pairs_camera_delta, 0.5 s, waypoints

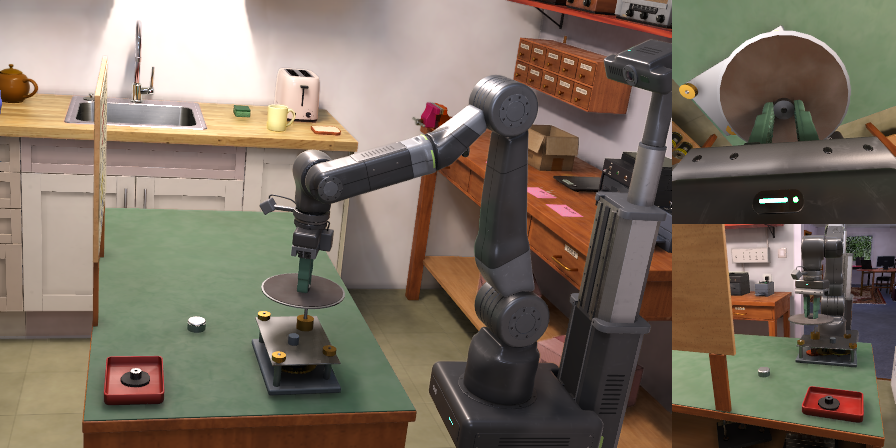R -62 115 1660, -11 94 32, 13 -31 94, 24. Base. Camera 798, 10 -94 -32

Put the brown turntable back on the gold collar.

position x=+8 y=+20 z=-7 rotation rx=-0.3 ry=+0.0 rz=-0.2 grip=-13 | base forward=+0 left=+0 turn_left=+0.0
